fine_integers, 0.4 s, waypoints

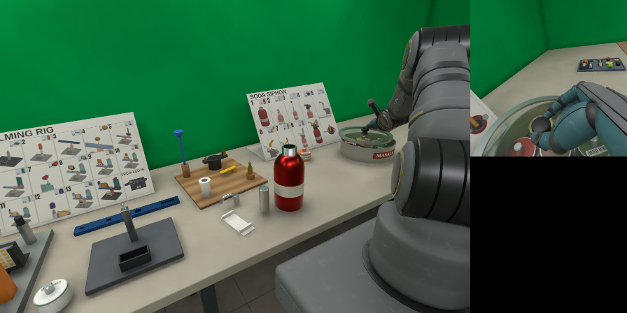R 515 -486 115, 82 0 -57, 0 -100 -1, 11, tips 12 23 104, 13 55 105, 6 38 53. Base. Camera -58 337 415, 84 -36 -40, -42 -90 -8
51497,-48557,11473,-27780,84,-14586,1090,1228,2285,10401,1268,5514,10526,581,3755,5304,0,0,0

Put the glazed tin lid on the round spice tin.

51008,-50128,9902,-27566,181,-14733,0,1327,3331,10121,1450,4329,10197,582,3761,5301,11,19,-2
